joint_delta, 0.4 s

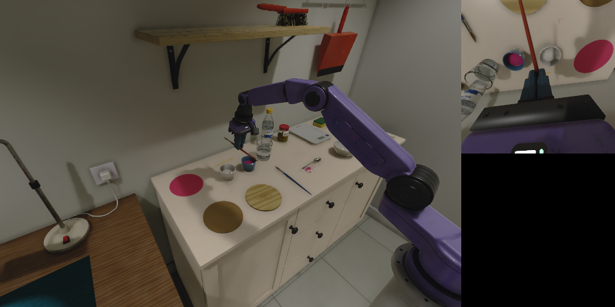R joints 20 -28 57 55 -1 59 6, 675 30 172, 17 1 -99, -5 100 0, 7. Camera 54 490 646, 69 -47 -55, -56 -83 0

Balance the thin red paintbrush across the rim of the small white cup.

R459514625397494477529497
